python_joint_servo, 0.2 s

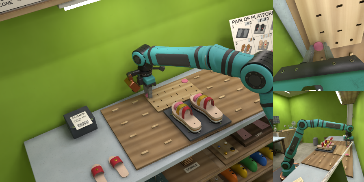R joints -3 24 79 0 77 -66, 893 50 856, 0 0 -100, -94 35 0, 32. Camera 15 870 1746, 62 -53 -58, -71 -69 -13
arm.servo_j([-0.060, 0.423, 1.375, 0.001, 1.339, -1.155])
arm.gripper.move(0.032)

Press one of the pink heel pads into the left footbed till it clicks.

arm.servo_j([-0.060, 0.422, 1.374, 0.001, 1.341, -1.155])
arm.gripper.move(0.000)
